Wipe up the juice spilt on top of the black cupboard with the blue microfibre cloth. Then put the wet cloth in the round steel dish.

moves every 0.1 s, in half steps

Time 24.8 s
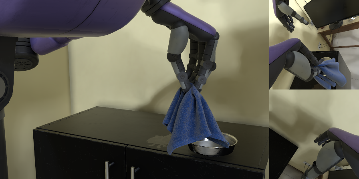C510 R624510483500600500548500588168t526481716i537682718m507683719r478684713l451681680e628504353 L543537472502600500402502482001t529441716i537413719m508416717r478412713l451408691e404511504

L510504578
L533502570e514478507
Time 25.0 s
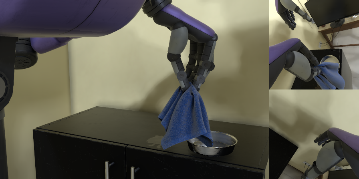C510 R624510483500600500548500588168t526481716i537682718m507683719r478684713l451681680e628504353 L545538481500600499401500483001t529441716i537413719m508416717r478412713l451408691e402509506

R500498498 L551502558e531478501
L567502538
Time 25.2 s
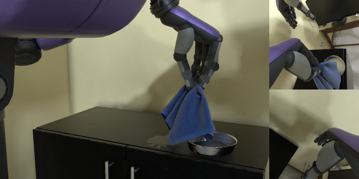C510 R624510483500600500548500588168t526481716i537682718m507683719r478684713l451681680e628504353 L549539486499600498401499483001t529441716i537413719m508416717r478412713l451408691e405506506

L576502515
L574502482
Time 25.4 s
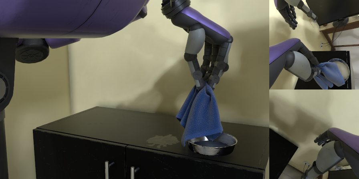C510 R624510483500600500548500588168t526481716i537682718m507683719r478684713l451681680e628504353 L559539488497600498401497483001t529441716i537413719m508416717r478412713l451408691e412504504

L563506454
L538514433
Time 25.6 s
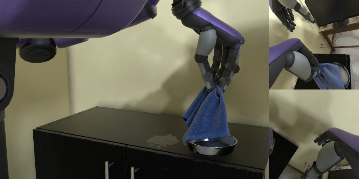C510 R624511483500600500548500588168t526481716i537682718m507683719r478684713l451681680e628504353 L565541483497600498402497483001t529441716i537413719m508416717r478412713l451408691e419503501

L509526426
L479542437
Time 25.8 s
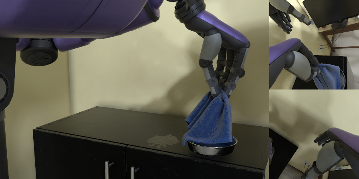C510 R624510483500600500548500588168t526481716i537682718m507683719r478684713l451681680e628504353 L566544475499600500402499482001t529441716i537413719m508416717r478412713l451408691e421506499

L463554455
L462560478e460540497
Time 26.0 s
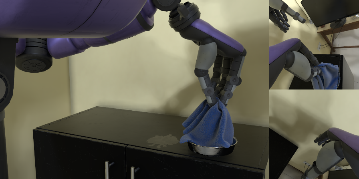C510 R624510483500600500548500588168t526481716i537682718m507683719r478684713l451681680e628504353 L561550472501600501402501482001t529441716i537413719m508416717r478412713l451408691e417511498

L471560492e467532498
L481560505e474528496
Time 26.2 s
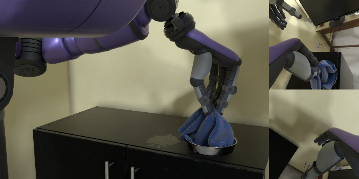C510 R624510483500600500548500588168t526481716i537682718m507683719r478684713l451681680e628504353 L559557472501600501402501482001t529441716i537413719m508416717r478412713l451408691e413515498

L485560508
L490556509
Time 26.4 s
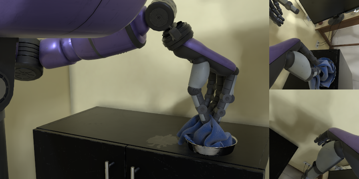C510 R624510483500600500548500588168t526481716i537682718m507683719r478684713l451681680e628504353 L558563473500600500402500482001t529441716i537413719m508416717r478412713l451408691e410518497

L493548504
L496536501
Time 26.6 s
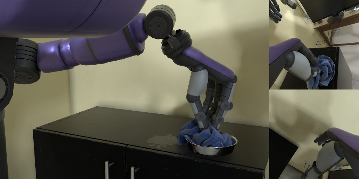C510 R624510483500600500548500588168t526481716i537682718m507683719r478684713l451681680e628504353 L557568474500600500402500482001t529441716i537413719m508416717r478412713l451408691e409521496

L497528497
L499514496
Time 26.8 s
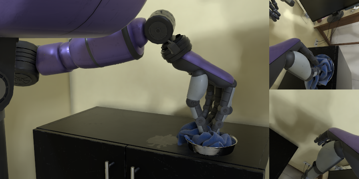C510 R624510483500600500548500588168t526481716i537682718m507683719r478684713l451681680e628504353 L557571474500600500402500482001t529441716i537413719m508416717r478412713l451408691e408522496

hold
hold
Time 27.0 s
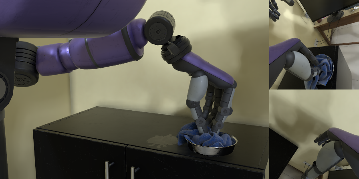C510 R624510483500600500548500588168t526481716i537682718m507683719r478684713l451681680e628504353 L557571474500600500402500482001t529441716i537413719m508416717r478412713l451408691e408523495

hold
Lt501470490i498519492m500506497
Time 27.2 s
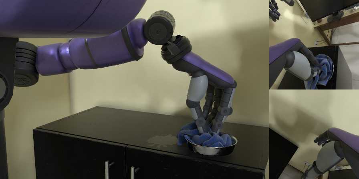C510 R624510483500600500548500588168t526481716i537682718m507683719r478684713l451681680e628504353 L557571474500600500402500482001t529441716i537413719m508416717r478412713l451408691e408523495

Lt500479494i499509496m499497499r500493500l499494501
Lt498496498i499489500m499484500r500483500l499483501
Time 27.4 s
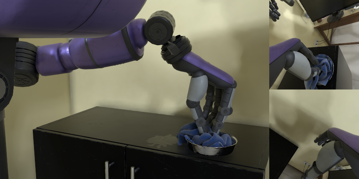C510 R624510483500600500548500588168t526481716i537682718m507683719r478684713l451681680e628504353 L557571474500600500402500482001t529441716i537412720m508415718r478411713l451407691e408523495

Lt498508501i499475500m500474502r500474501l500478500
Lt498512502i499476500m500481501r500482500l501485499
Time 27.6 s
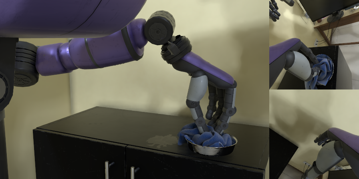C510 R624510483500600500548500588168t526481716i537682718m507683719r478684713l451681680e628504353 L557571474500600500402500482012t527440715i536402719m507401718r478396713l451393692e408523495

Lt499514502i500479499m500483501r500489500l501489499
Lt499505501i500493500m500492501l501494500
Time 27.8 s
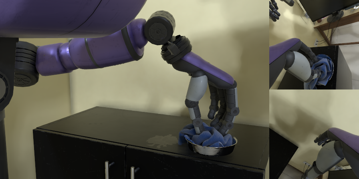C510 R624510483500600500548500588168t526481716i537682718m507683719r478684713l451681680e628504353 L557571474500600500402500482040t526451718i536384719m507388718r478386713l452384691e408523496

Li500499500m500495501
L500496498t500499500i500503500
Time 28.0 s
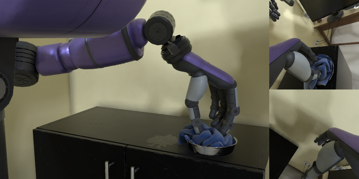C510 R624510483500600500548500588168t526481716i537682718m507683719r478684713l451681680e628504353 L557571474500600500402500482041t526451718i536384719m507385719r478385713l452381691e408523496

L497486497
L497472497
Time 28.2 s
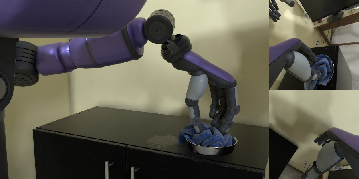C510 R624510483500600500548500588168t526481716i537682718m507683719r478684713l451681680e628504353 L557570473500600500402500482039t526451718i536385719m507385719r478385713l452381691e408522496

L497454495
L498438492
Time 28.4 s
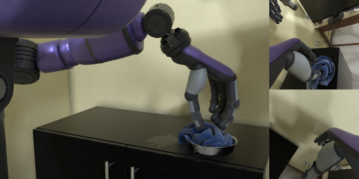C510 R624510483500600500548500588168t526481716i537682718m507683719r478684713l451681680e628504353 L557566473501600500402501482039t526451718i536386719m507385719r478385713l452381691e408521496

L495430487e520464514
L491430481t500505500i500495500m500495500r500495500l500495500
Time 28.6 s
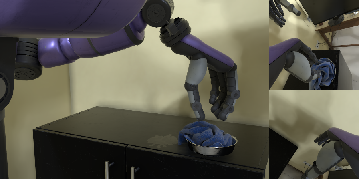C510 R624510483500600500548500588168t526481716i537682718m507683719r478684713l451681680e628504353 L556559472501600500402501482039t526451718i536386719m507385719r478385713l452381691e409518498

L486430475t500513500i500487500m500487500r500486500l500487500
L481428465t500521500i500479501m500480500r501484500l500480500
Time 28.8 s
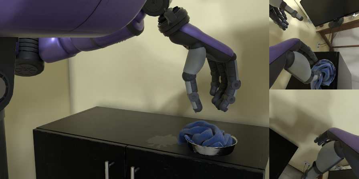C510 R624510483500600500548500588168t526481716i537682718m507683719r478684713l451681680e628504353 L555550469501600500402501482056t526459718i536377719m507377719r478376713l452372692e410515499

L476424452t500525500i500475500m500479500r501482500l501480499
L470422441t500526500i500474500m500477500r500480500l500474499
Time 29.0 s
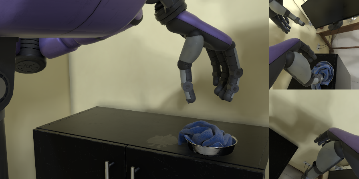C510 R624510483500600500548500588168t526481716i537682718m507683719r478684713l451681680e628504353 L552541464502600500402502482088t526475718i536360720m507362719r479365713l453358691e412512500

L469428440t500522500i500479500m500478500r500478500l500479498
L473436447r500481500
